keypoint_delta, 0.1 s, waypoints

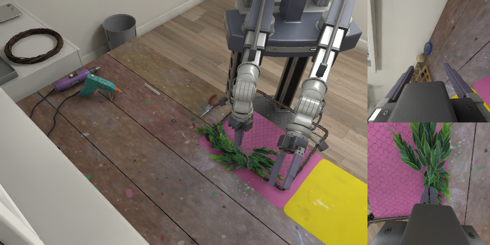R 200 883 651, 5 99 -9, -79 -1 -61, 2. L 269 754 414, -41 45 -79, -16 82 55, 80. Camera 959, 0 76 65, 100 0 0

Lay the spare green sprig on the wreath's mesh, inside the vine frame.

R540500567498500507514500504 L500500499500500501500500501
